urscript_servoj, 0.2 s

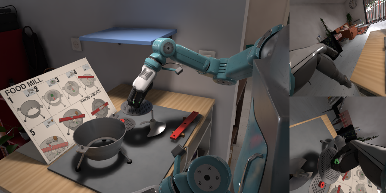R joints 33 52 -16 115 74 -78 -46, 472 -274 168, 36 -11 -93, 29 96 -1, 17, tips 15 28 125, 21 59 126, 4 61 125. L joints 4 15 -42 144 140 101 -110, 373 155 115, 42 -11 -90, -74 -61 -27, 96, tips 15 12 123, 21 -106 124, 4 -106 125. Torso joints 378. Base. Camera 214 429 550, 28 -86 -43, -96 -28 -6
servoj([0.5789, 0.9067, -0.2752, 2.0140, 1.2869, -1.3552, -0.7949]) # right
rq_move(211) # right
set_thumb([0.015, 0.028, 0.125]) # right
set_index([0.021, 0.059, 0.126]) # right
set_middle([0.004, 0.061, 0.125]) # right
servoj([0.0613, 0.2535, -0.7322, 2.5113, 2.4479, 1.7659, -1.9253]) # left
rq_move(0) # left
set_thumb([0.015, 0.012, 0.123]) # left
set_index([0.021, -0.106, 0.124]) # left
set_middle([0.004, -0.106, 0.125]) # left
set_torso([0.378])
set_base([0.000, 0.000, 0.0000])

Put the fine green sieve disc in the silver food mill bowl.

servoj([0.6672, 0.7989, -0.3857, 2.0391, 1.1888, -1.3822, -0.6954]) # right
rq_move(251) # right
set_thumb([0.017, 0.050, 0.118]) # right
set_index([0.020, 0.044, 0.121]) # right
set_middle([0.005, 0.054, 0.122]) # right
servoj([0.0608, 0.2541, -0.7314, 2.5115, 2.4495, 1.7649, -1.9246]) # left
set_base([0.000, 0.000, -0.0004])
